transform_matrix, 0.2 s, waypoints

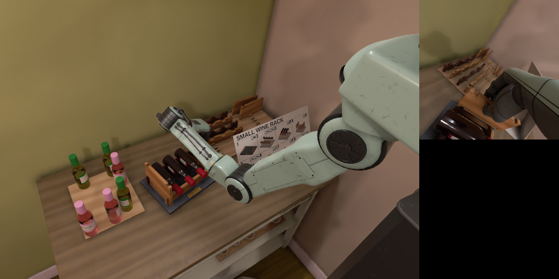R 639 76 158, 1 -8 -100, 30 -95 8, 6, tips 19 43 148, 31 68 150, 7 68 150, -13 52 67. Base. Camera -141 429 1012, 63 -34 -70, -42 -91 6
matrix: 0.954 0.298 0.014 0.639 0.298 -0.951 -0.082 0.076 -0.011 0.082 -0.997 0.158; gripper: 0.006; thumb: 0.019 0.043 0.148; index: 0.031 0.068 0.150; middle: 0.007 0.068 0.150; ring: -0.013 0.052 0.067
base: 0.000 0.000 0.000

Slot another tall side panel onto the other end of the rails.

matrix: 0.954 0.299 0.014 0.639 0.299 -0.951 -0.082 0.076 -0.012 0.082 -0.997 0.157; gripper: 0.000; thumb: 0.021 0.067 0.139; index: 0.029 0.055 0.145; middle: 0.007 0.057 0.144
